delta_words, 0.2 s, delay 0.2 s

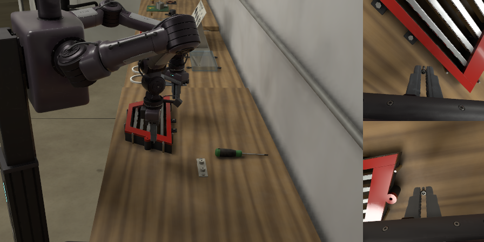R -84 748 1358, 0 100 0, -4 0 -100, 8. L -7 750 1729, 0 100 0, -69 0 73, 8. Base. Camera 845, 1 45 89, 100 -2 0

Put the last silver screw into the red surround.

R near 1 tipaway 0 close 8 L near 1 tipaway 0 close 8 B491501601
